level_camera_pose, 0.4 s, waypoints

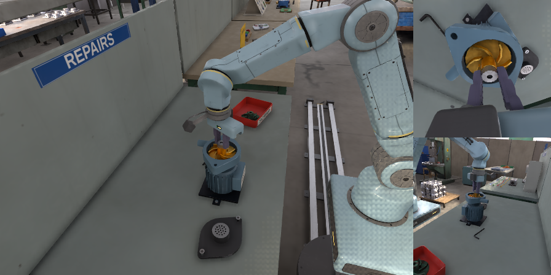R 11 462 590, -1 100 0, 66 0 -75, 23. Camera 648, -3 61 79, 100 6 0
R503616398499600500566500425023

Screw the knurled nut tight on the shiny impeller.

R502615398499600500566500425033
